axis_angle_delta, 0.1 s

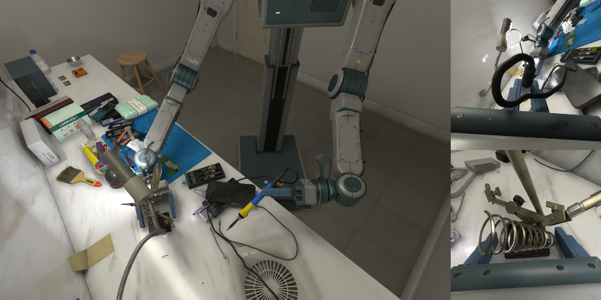R 678 -496 19, 84 29 -45, 32 -95 0, 93. L 664 -154 171, -7 -99 -14, -69 15 -71, 14. Camera 1000 -242 715, -67 -4 -74, -2 100 -4

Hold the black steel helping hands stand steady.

right position: 0.0 0.0 0.0
left position: 0.0 0.0 0.0; rotation: -0.83 -0.45 -0.33 0.1; gripper: 0.1
